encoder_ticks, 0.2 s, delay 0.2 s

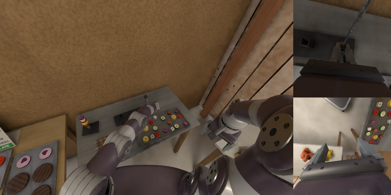R joints 32 -5 -1 142 0 44 18, 248 -307 385, 0 0 -100, 76 65 0, 94. L joints -26 100 -5 33 -57 38 -87, 687 10 77, 60 29 -74, 42 -91 -1, 15. Torso joints 835. Base. Camera 22 -1 910, 68 1 -73, 1 -100 0
2412,1994,2032,3659,2046,2551,2249,94,1750,3185,1987,2425,1395,2484,1061,15,835,0,0,2048

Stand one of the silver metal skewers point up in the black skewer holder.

2413,1993,2032,3660,2047,2551,2249,94,1749,3188,1985,2423,1397,2486,1057,31,835,0,0,2048
